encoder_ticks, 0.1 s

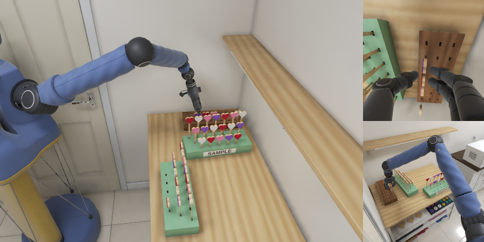R joints -34 126 7 92 -54 12 82, 732 -779 161, 14 -23 -96, 84 54 0, 22, tips 0 -23 177, 15 22 178, -15 22 179. Torso joints 697. Base. Camera -531 -1324 1119, 70 37 -61, 47 -88 0
1659,3479,2130,3096,1433,2182,2979,22,0,-23,177,15,22,178,-15,22,179,697,0,0,2048

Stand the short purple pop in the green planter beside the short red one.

1649,3477,2132,3099,1439,2174,2984,22,0,-23,177,15,22,179,-15,22,179,697,0,0,2048
